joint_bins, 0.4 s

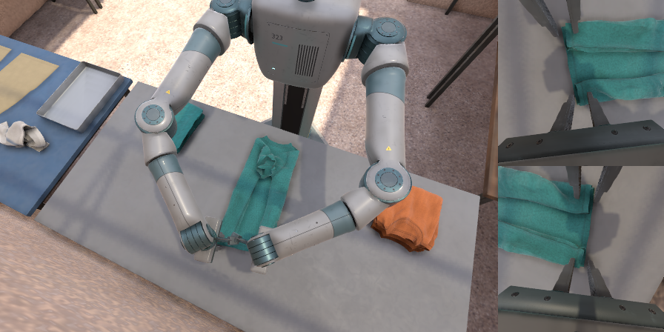R joints 87 13 -105 59 101 -78 -51, 727 -84 38, -10 3 -99, 99 9 -9, 31. L joints 84 15 -99 66 95 -80 -35, 703 72 36, -9 -4 -99, -99 -8 10, 31. Torso joints 694. Base. Camera 793 110 979, -37 -18 -91, -32 95 -6

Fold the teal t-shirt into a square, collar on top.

127 128 128 128 128 128 128 62 128 128 128 127 128 128 127 62 128 128 128 128
